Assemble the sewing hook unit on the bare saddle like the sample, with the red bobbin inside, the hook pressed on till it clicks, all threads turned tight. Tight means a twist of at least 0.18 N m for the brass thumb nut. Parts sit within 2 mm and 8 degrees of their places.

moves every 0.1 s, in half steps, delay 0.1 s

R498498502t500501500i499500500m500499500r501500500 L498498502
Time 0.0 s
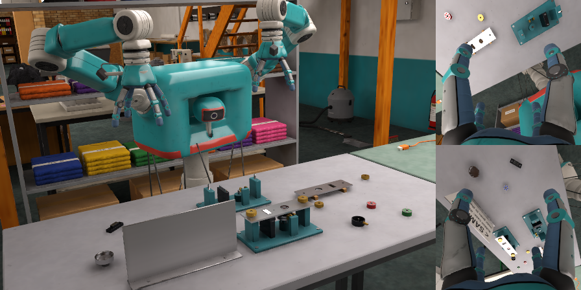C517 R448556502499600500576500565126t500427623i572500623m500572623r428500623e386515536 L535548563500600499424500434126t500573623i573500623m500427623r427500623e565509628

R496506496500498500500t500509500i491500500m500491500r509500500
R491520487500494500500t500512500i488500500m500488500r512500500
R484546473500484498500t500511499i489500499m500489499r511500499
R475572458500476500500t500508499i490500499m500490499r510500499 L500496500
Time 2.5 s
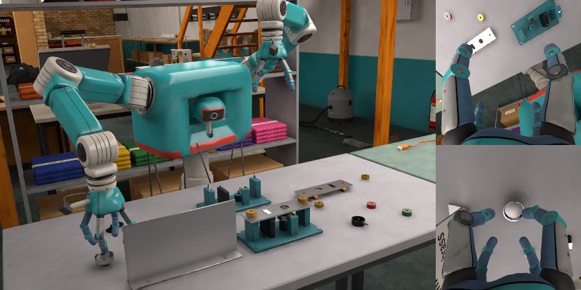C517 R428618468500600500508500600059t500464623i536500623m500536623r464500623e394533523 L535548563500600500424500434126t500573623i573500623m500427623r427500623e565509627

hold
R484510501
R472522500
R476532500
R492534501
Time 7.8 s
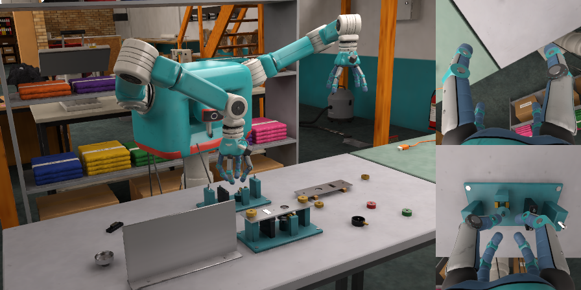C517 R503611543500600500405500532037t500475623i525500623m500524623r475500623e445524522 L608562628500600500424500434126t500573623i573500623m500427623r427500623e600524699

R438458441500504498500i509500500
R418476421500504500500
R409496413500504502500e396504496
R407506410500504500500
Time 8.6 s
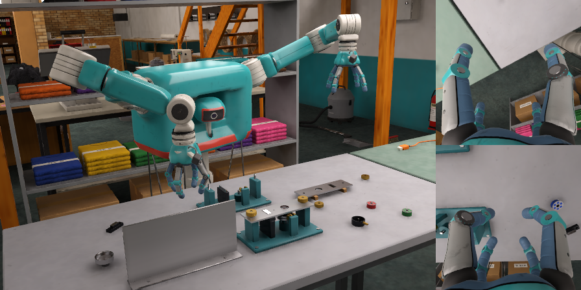C517 R468607510501600500407501538059t500464623i536500623m500536623r464500623e405525521 L608562628500600499424500434126t500573623i573500623m500427623r427500623e600523699

R409510409500504502500e449512516
R409508409498504500500e457514515
R407510410498504500500
R407510410498504500500
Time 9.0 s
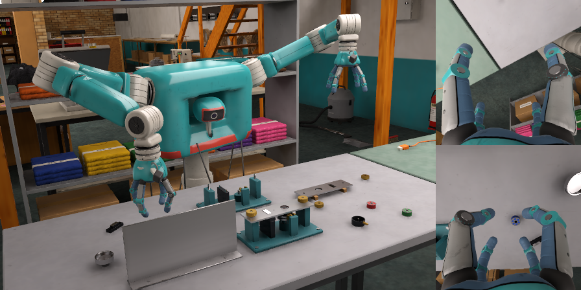C517 R448610490500600500409500541059t500464623i536500623m500537623r464500623e392529525 L608562628500600499424500434126t500573623i573500623m500427623r427500623e600523699

R409512411500504500500
R414520415500504500500
R426530426
R452536452498502502500
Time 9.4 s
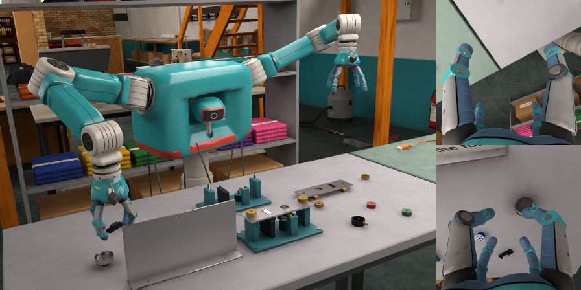C517 R429614472501600501410500544059t500464623i536500623m500537623r464500623e389533525 L608562628500600499424500434126t500573623i573500623m500427623r427500623e600523699

R477536480
R492522495
hold
hold
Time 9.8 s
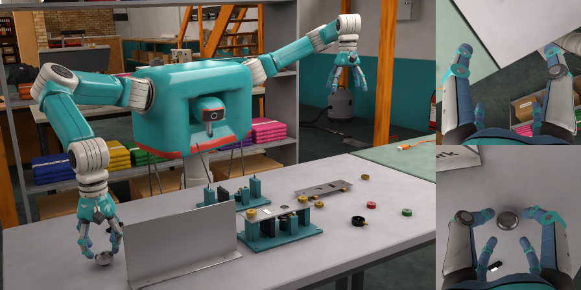C517 R424621467500600500410500544059t500464623i536500623m500537623r464500623e391536523 L608562628500600499424500434126t500573623i573500623m500427623r427500623e600523699

hold
R502506502e508496497
R504516502
R504522502
R500524502
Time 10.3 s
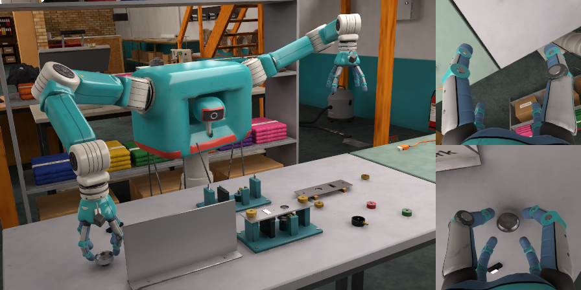C517 R424623467500600500410500544059t500464623i536500623m500537623r464500623e392536523 L608562628500600499424500434126t500573623i573500623m500427623r427500623e600523699

R498518500
R500512500
hold
hold
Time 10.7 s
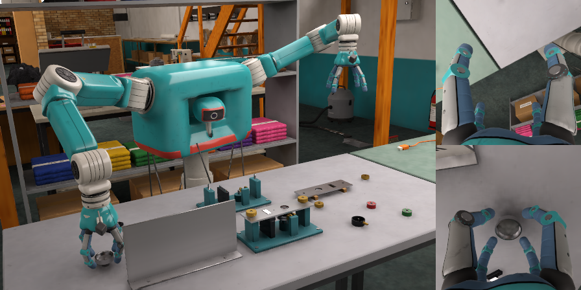C517 R424627467500600500410500544059t500464623i536500623m500537623r464500623e393538522 L608562628500600499424500434126t500573623i573500623m500427623r427500623e600523699

hold
Rt500509500i492500500m500492500r508500500
Rt500512500i488500500m500488500r512500500
Rt500512500i488500500m500488500r512500500
Rt500504499i494500499m500495499r506500499
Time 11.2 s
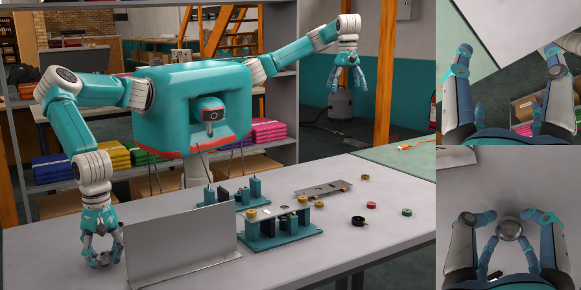C517 R425627467500600500410500544047t500471623i531500623m500531623r469500623e394538522 L608562628500600499424500434126t500573623i573500623m500427623r427500623e600523699

Rt500515493i479500490m500479490r521500490
Rt500527484i463500476m500463476r537500476
Rt500534476i456500463m500455463r544500463
Ri457500465m500456465
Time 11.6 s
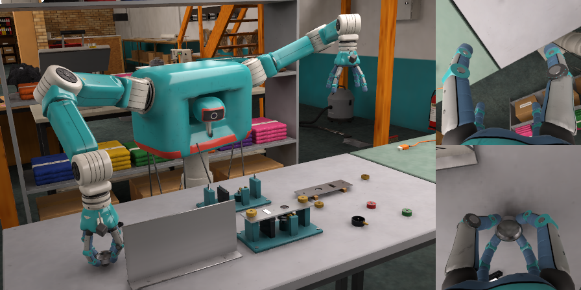C517 R425627467500600500410500544035t500477622i524500622m500525622r475500622e394538522 L608562628500600499424500434126t500573623i573500623m500427623r427500623e600523699

R500488502r543500465
R500470502
R511450513t500532478
R530432530500498498500
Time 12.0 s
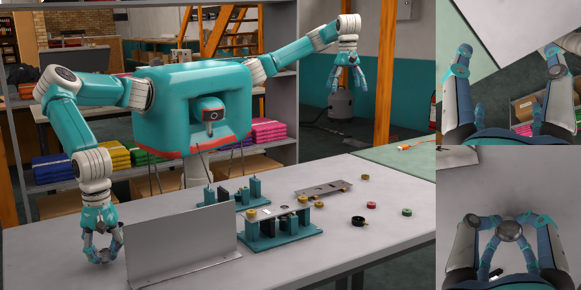C517 R425625467500600500410500544034t500477621i524500622m500525622r476500622e393537522 L608562628500600500424500434126t500573623i573500623m500427623r427500623e600523699

R552434552
R571452572500496500500
R584472583
R588482585502496500500e520482496
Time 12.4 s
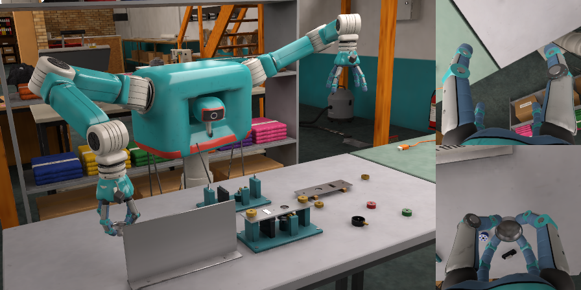C517 R435613478500600500409501542034t500477622i524500622m500525622r476500622e389532526 L608562628500600499424500434126t500573623i573500623m500427623r427500623e600523699

R588486585502496500500e533480491
R588486585500496500500
R588486585
R588486585502496500500
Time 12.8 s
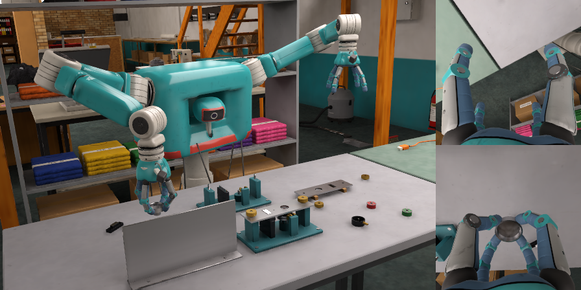C517 R455610496500600500408500540034t500477622i524500622m500525622r476500622e395528524 L608562628500600500424500434126t500573623i573500623m500427623r427500623e600523699

R588488585502496500500
R587488587e575482486
R585486587500496500500e585478491
R585486587e591480495
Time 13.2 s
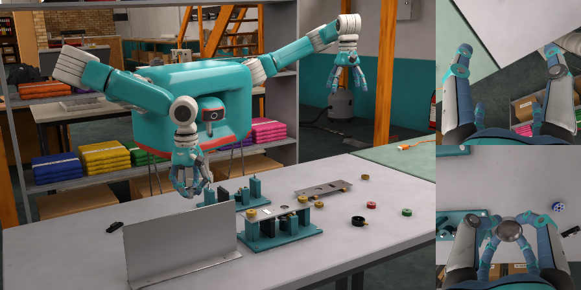C517 R475608514500600500407500538034t500477622i524500622m500525622r476500622e409525520 L608562628500600500424500434126t500573623i573500623m500427623r427500623e600523699

R587488587500496498500e594486499
R588490585502496498500e598488506
R582502581e605494512
R573520572500498500500
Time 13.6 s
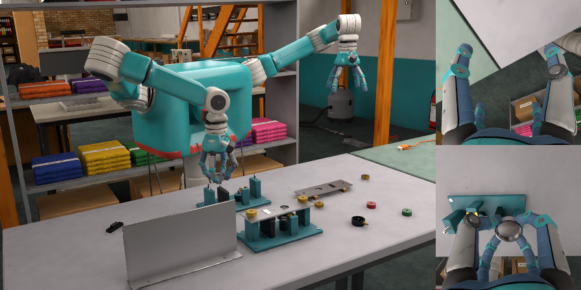C517 R494606532500600500406500534034t500477622i524500622m500525622r476500622e430521520 L608562628500600500424500434126t500573623i573500623m500427623r427500623e600523699

R554534552
R526540526500498500500
R506530506
R498512502
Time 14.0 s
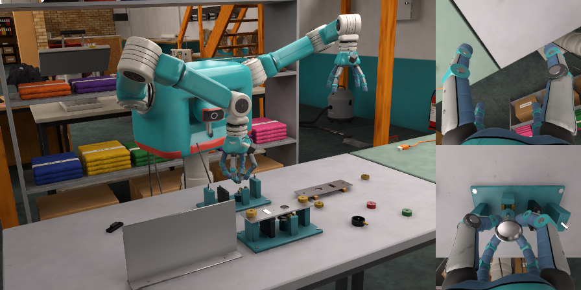C517 R506613544500600500406500533034t500477622i524500622m500525622r476500622e447524522 L608562628500600499424500434126t500573623i573500623m500427623r427500623e600523699

hold
hold
hold
hold
hold
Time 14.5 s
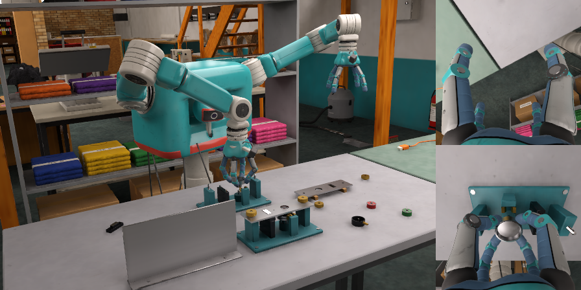C517 R506615544500600500406500533034t500477622i524500622m500525622r476500622e448525522 L608562628500600499424500434126t500573623i573500623m500427623r427500623e600523699

R498500500
R498506500
R500508500
R500508502
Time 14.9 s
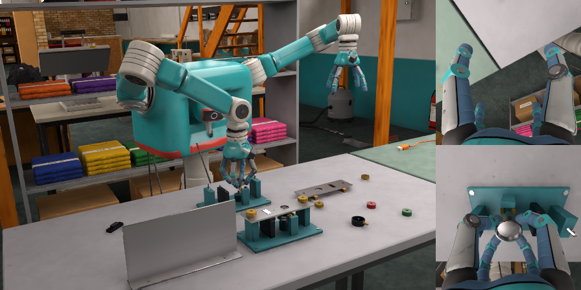C517 R506616543500600500406500533034t500477622i524500622m500525622r476500622e448525522 L608562628500600499424500434126t500573623i573500623m500427623r427500623e600523699

R498506502
R498504502
R498502502
R500502502
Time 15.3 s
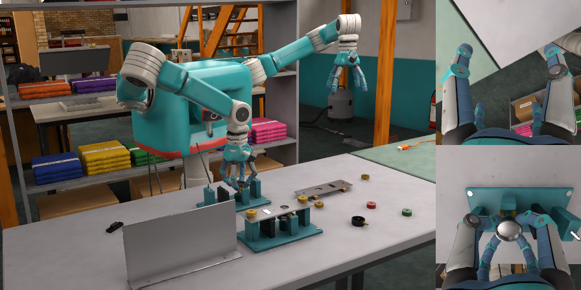C517 R506618544500600500406500533034t500477622i524500622m500525622r476500622e449526522 L608562628500600499424500434126t500573623i573500623m500427623r427500623e600523699

R500504502
R498506500
R498506500
R500506502
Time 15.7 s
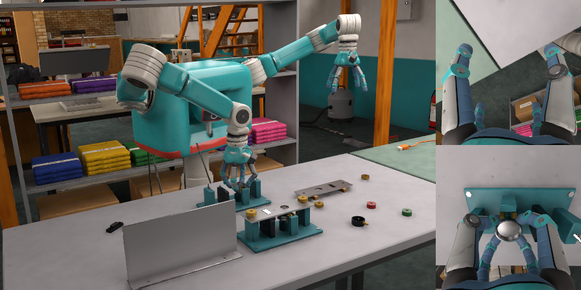C517 R506619543500600500406500533034t500477622i524500622m500525622r476500622e449527522 L608562628500600499424500434126t500573623i573500623m500427623r427500623e600523699

R500506502
R498504500
hold
hold
R498506500
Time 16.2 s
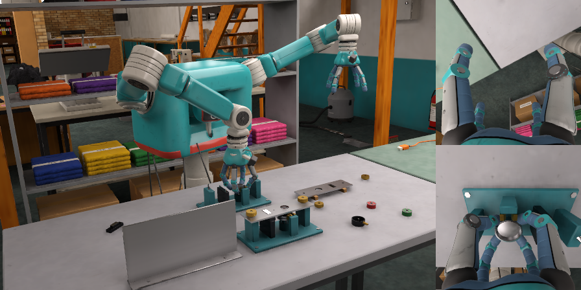C517 R506620544500600500406500533034t500477621i524500622m500525622r476500622e450528521 L608562628500600499424500434126t500573623i573500623m500427623r427500623e600523699

R498512500
R498516500
R498518500
R498520500
R498522500
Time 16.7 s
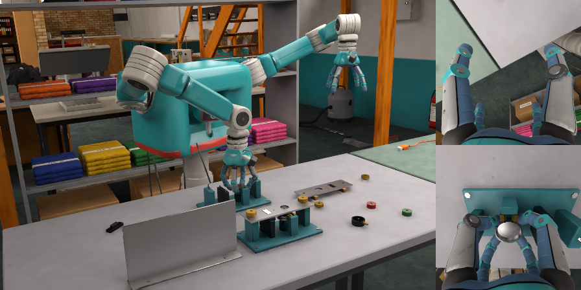C517 R506621544500600499406501533034t500478621i524500621m500525621r476500621e450528521 L608562628500600499424500434126t500573623i573500623m500427623r427500623e600523699

hold
R498520500
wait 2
R498514500
R498508500
R498502500
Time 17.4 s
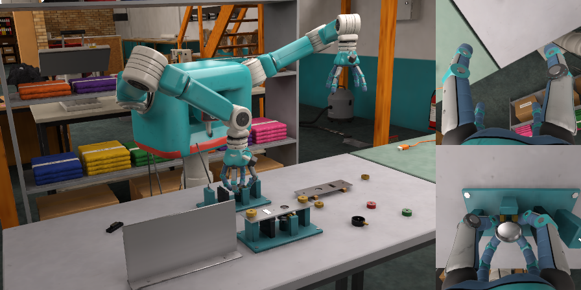C517 R506621544500600500406500533034t500478621i524500621m500525621r476500621e450529521 L608562628500600499424500434126t500573623i573500623m500427623r427500623e600523699

R498496500
R498494500
R498492500
hold
R498492500
hold
hold
R498496502
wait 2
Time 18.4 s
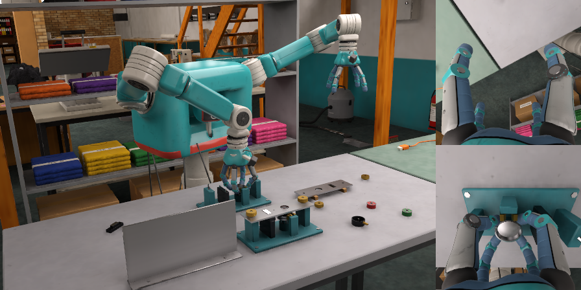C517 R506620544500600500406500533034t500478621i523500621m500525622r476500621e450528521 L608562628500600499424500434126t500573623i573500623m500427623r427500623e600523699

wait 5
Rt500524486i467500479m500466479r534500478
R498494500t500508497i489500496m500488496r512500496
R498492500t500499500i501500500m500501500r499500500
Rt500498500i502500500m500502500r498500500
Rt500498500i502500500m500503500r498500500
Rt500497500i504500500m500503500r497500500
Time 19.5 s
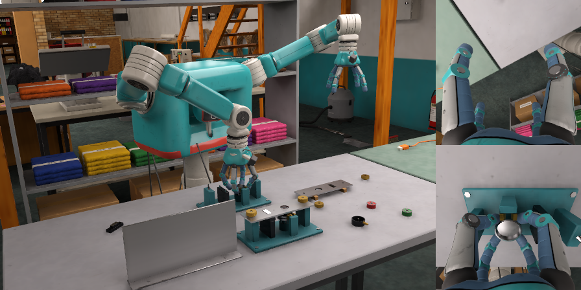C517 R506620544500600500406500533040t500474622i526500622m500528622r473500622e449528521 L608562628500600499424500434126t500573623i573500623m500427623r427500623e600523699

Rt500494500i505500500m500505500r496500500
Rt500495501i505500501r496500501
Rt500496501i504500501m500503501
hold
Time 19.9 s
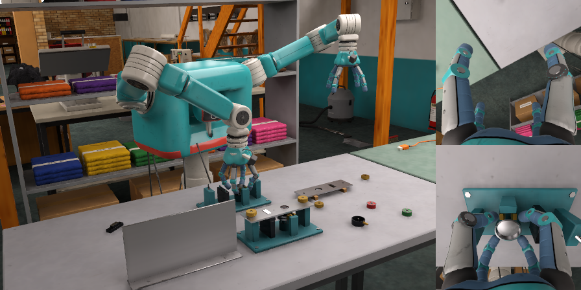C517 R506620543500600500406500533050t500469623i531500623m500532622r469500623e449528521 L608562628500600499424500434126t500573623i573500623m500427623r427500623e600523699

Rr499500500
Rt500499500i501500500
R500492502
R498474500
R491454493
R468436473
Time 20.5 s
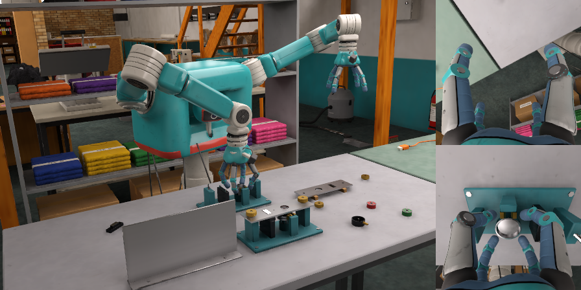C517 R506618543500600500406500533053t500467623i533500623m500533623r467500623e449527522 L608562628500600500424500434126t500573623i573500623m500427623r427500623e600523699

R443426453
R425432434
R414444425
R408450420e383490507
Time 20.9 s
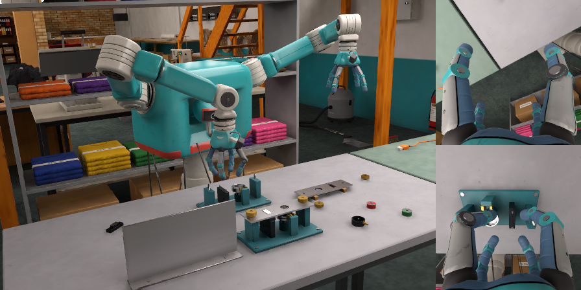C517 R495604534500600500406500533053t500467623i533500623m500533623r467500623e431521520 L608562628500600499424500434126t500573623i573500623m500427623r427500623e600523699

R408452420e390494515
R412456423e400502518
R421462430e416506519
R440470449
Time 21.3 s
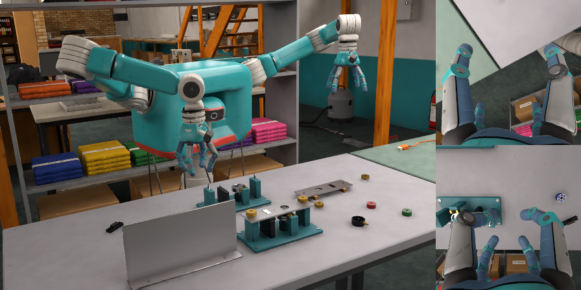C517 R475594517500600500406500533053t500467623i533500623m500533623r467500623e407520523 L608562628500600499424500434126t500573623i573500623m500427623r427500623e600523699

R462480469
R483488485498500500500
hold
hold
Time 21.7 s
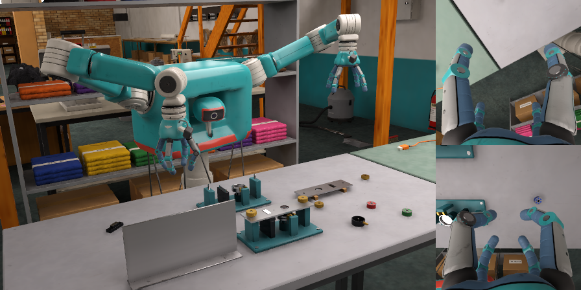C517 R466590509500600500406500533053t500467623i533500623m500533623r467500623e398521526 L608562628500600499424500434126t500573623i573500623m500427623r427500623e600523699

hold
hold
B500500499
B500500493
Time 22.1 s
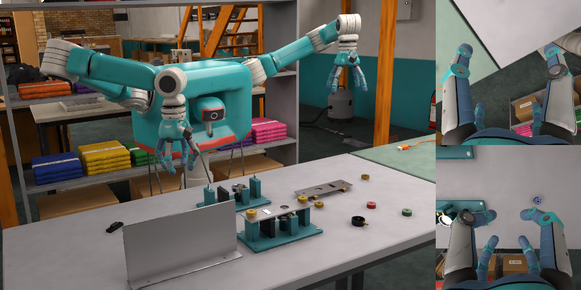C517 R466590509500600500406500533053t500467623i533500623m500533623r467500623e398521526 L608562628500600499424500434126t500573623i573500623m500427623r427500623e600523699

B500500482
B500500469
R494498502 L496496500 B500499458
B500498448
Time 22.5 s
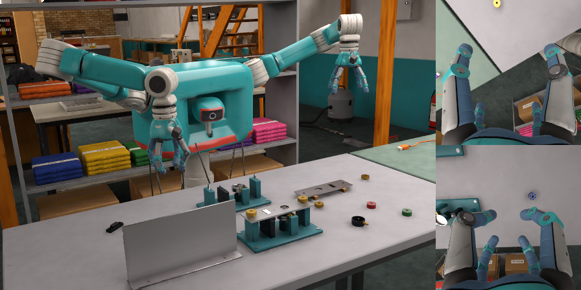C517 R458590510500600500408500539053t500467623i533500623m500533623r467500623e393521529 L607562620500600499421500439126t500573623i573500623m500427623r427500623e603523693

B500496440
R500498500 L500498498 B500495432
R498496502 B500493428
B500491426
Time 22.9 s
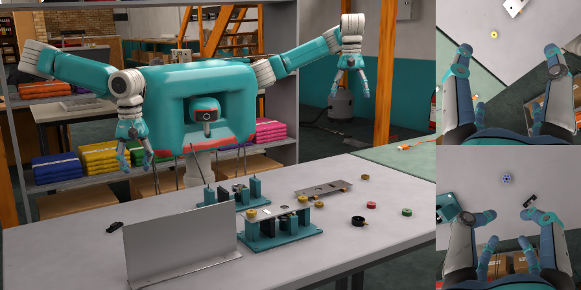C517 R435590515500600500417500555053t500467623i533500623m500533623r467500623e375521546 L601562596500600499411500455126t500573623i573500623m500427623r427500623e610523670

B500489425
R500498500 L500498500 B500487425
B500484429
B501482435
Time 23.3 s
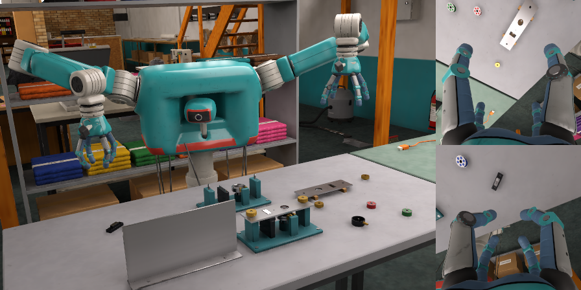C517 R408590528500600500431500573053t500467623i533500623m500533623r467500623e357521571 L589562568500600499403500477126t500573623i573500623m500427623r427500623e614523638

B501479441
B501477449
B502476456
R500498500 L500498502 B503474462
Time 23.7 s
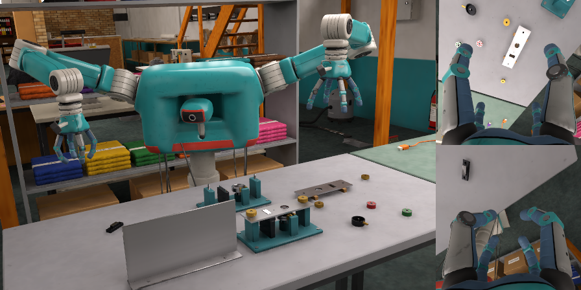C517 R389590542500600500446500584053t500467623i533500623m500533623r467500623e346521597 L574562548500600499400500494126t500573623i573500623m500427623r427500623e612523608

B504473476
R502498498 B504472491
R504496500 L504498502
L504496506
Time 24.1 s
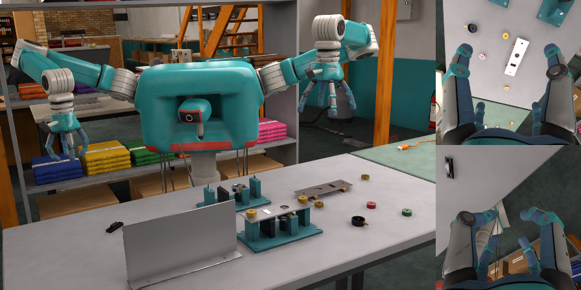C517 R385590545500600500450500587053t500467623i533500623m500533623r467500623e344521603 L570562542500600500400500500126t500573623i573500623m500427623r427500623e610523601

hold
hold
R500498500 L500498502
hold
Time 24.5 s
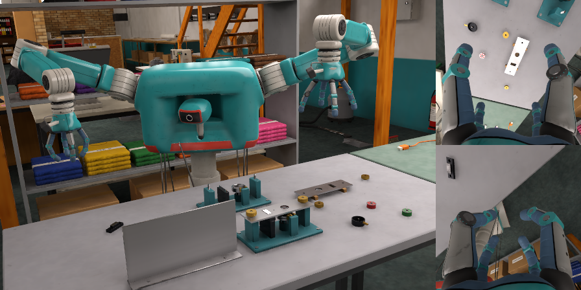C517 R385590544500600500450500586053t500467623i533500623m500533623r467500623e344521602 L570562543500600500400500499126t500573623i573500623m500427623r427500623e610523602

hold
hold
hold
L503512490500492500500t500497500i497500500m500503500r503500500 B500500500
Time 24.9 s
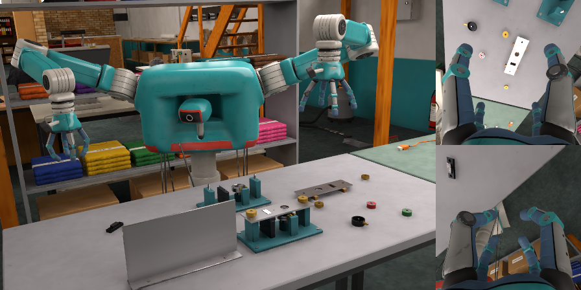C517 R385590544500600500449500586053t500467623i533500623m500533623r467500623e344521602 L570562543500600499400500499126t500573623i573500623m500427623r427500623e610523602

L506528478500484500500t500489500i489500500m500511500r511500500
L509552465500470500500t500488500i488500500m500512500r512500500
L516574445500454500500t500490500i489500500m500511500r511500500
R502498496 L519590431500442500500t500493500i489500500m500511500r511500500
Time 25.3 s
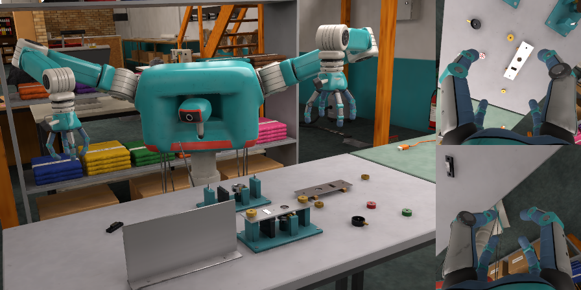C517 R385590546500600500450500586053t500467623i533500623m500533623r467500623e344521603 L572571537500600500402500482110t500562623i562500624m500438624r438500624e610525599

L519594431498436500500t500495500i489500500m500511500r511500500
L517592433498434498500t500495500i489500500m500511500r511500500
L516592429498434498500t500494500i489500500m500511500r511500500e468538443
R498498502 L518596425498434500500t500493500i489500500m500511500r511500500e463540441
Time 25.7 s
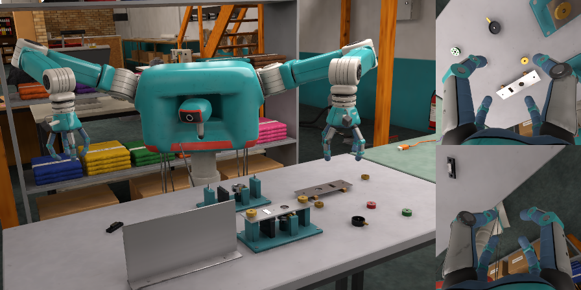C517 R386590545500600500449500586053t500467623i533500623m500533623r467500623e344521602 L576592522500600500422500438090t500554624i549500623m500451623r451500623e606533589

L520596429498434500500t500492500i488500500m500512500r512500500
R500498502 L517592437498440498500t500491500i489500500m500511500r511500500
L514582447498448498500t500491500i495500500m500505500r505500500
R500498502 L509564463498464500500t500490500i495500500m500505500r505500500
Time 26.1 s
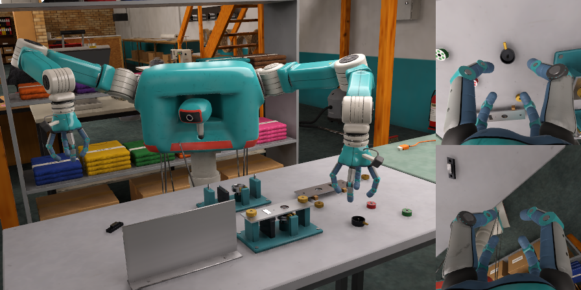C517 R385590544500600500449500586053t500467623i533500623m500533623r467500623e344521602 L580613506501600500458500409067t500544624i536500624m500464624r464500624e597544577

L506542480500478500500t500497499i493500498m500507498r507500498
L502518494500490500500t500484496i474500491m500526491r526500491
Lt500496499i498500499m500502499r502500499
L500496502498500500500t500486496i486500495m500514495r514500495
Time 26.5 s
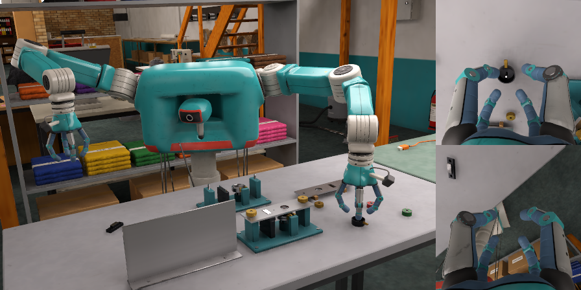C517 R385590544500600500449500586053t500467623i533500623m500533623r467500623e344521602 L581621502500600500473500404040t500532622i522500620m500478620r478500620e591551571

L500496502t500503502i513500504m500487504r487500504
hold
hold
L502506506500498500500
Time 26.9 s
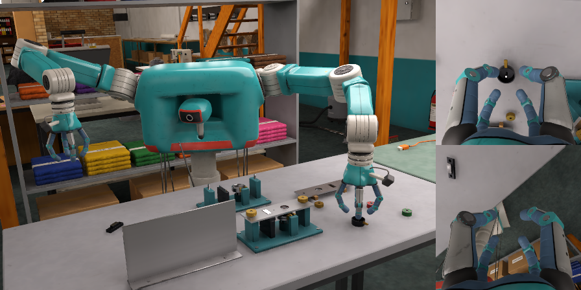C517 R385590544500600500449500586053t500467623i533500623m500533623r467500623e344521602 L581621502500600500473500404048t500532623i530500623m500470623r470500623e592551572

L503518508500496500500i502500500m500498500r498500500
L504526506
L500524504
L498520502
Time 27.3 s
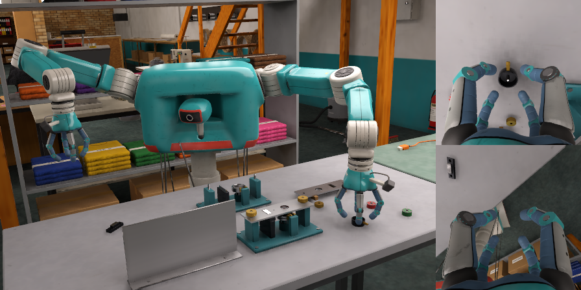C517 R385590544500600500449500586053t500467623i533500623m500533623r467500623e344521602 L582626503501600500474500403053t500533623i533500623m500467623r467500623e592553572

L500514502
hold
hold
hold
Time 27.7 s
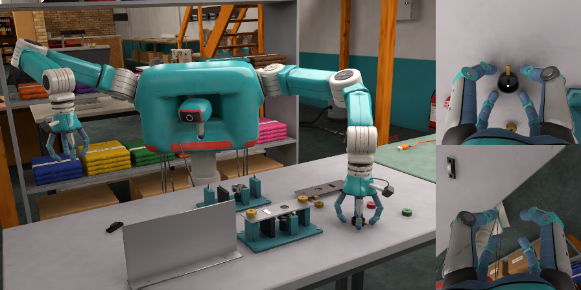C517 R385590544500600500449500586053t500467623i533500623m500533623r467500623e344521602 L581628503501600500474500403053t500533623i533500623m500467623r467500623e592555572

hold
Lt500495500i496500500m500504500r504500500
Lt500487500i488500500m500512500r512500500
Lt500487500i488500500m500512500r512500500
Lt500489500i488500500m500512500r512500500
Li494500500m500506500r506500500
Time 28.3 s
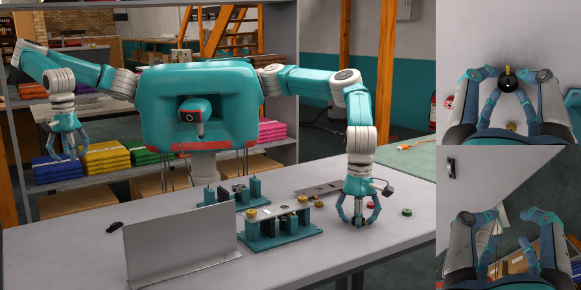C517 R385590544500600500449500586053t500467623i533500623m500533623r467500623e344521602 L581628503501600500474500403034t500523624i525500623m500475623r475500623e592554572

Lt500500499i500500499m500500499
Lt500494497i492500496m500509496r507500497
Lt500489495i485500493m500515493r513500494
L500494502t500486493i481500491m500519491r517500491
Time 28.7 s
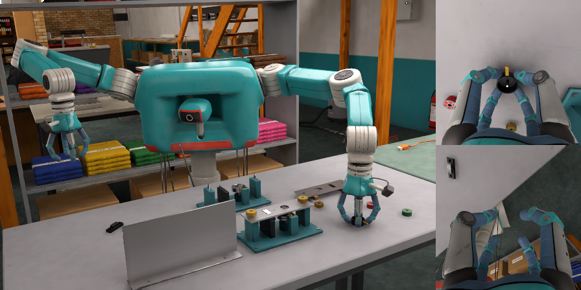C517 R385590544500600500449500586053t500467623i533500623m500533623r467500623e344521602 L581628503501600500474500403030t500521624i523500623m500477624r479500624e592554572

L500478502t500487494r516500492
L496456502
L481430511
L462412521500502500500
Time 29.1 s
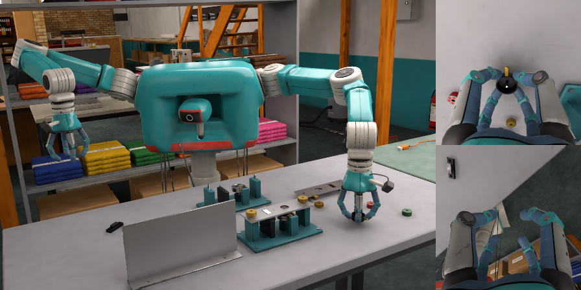C517 R385590544500600500449500586053t500467623i533500623m500533623r467500623e344521602 L581624503501600500474500403028t500519623i522500623m500478623r481500623e593552572

L433422537
L408444553500504500500
L395466562
L393480562e492474499
